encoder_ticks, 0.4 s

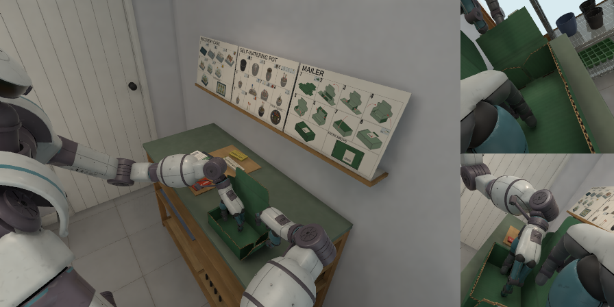R joints 40 40 -12 92 102 -82 -67, 647 -254 147, 6 43 -90, 11 89 44, 35, tips 21 17 153, 22 90 155, 9 55 93. L joints 53 20 -48 94 58 -72 -32, 639 -72 23, 1 0 -100, -19 98 0, 40, tips 22 -17 153, 21 -100 155, 8 -54 93. Torso joints 516. Base. Camera 220 -685 866, 47 69 -55, 83 -56 -1
2503,2506,1913,3099,3211,1117,1281,35,21,17,153,22,90,155,9,55,93,2650,2276,1507,3119,2712,1232,1681,40,22,-17,153,21,-100,155,8,-54,93,516,0,0,2048

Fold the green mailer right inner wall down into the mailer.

2523,2569,1915,3038,3201,1045,1226,27,21,20,154,22,92,155,9,55,93,2646,2274,1503,3107,2704,1240,1679,44,24,-17,154,20,-107,155,8,-54,93,515,0,0,2048
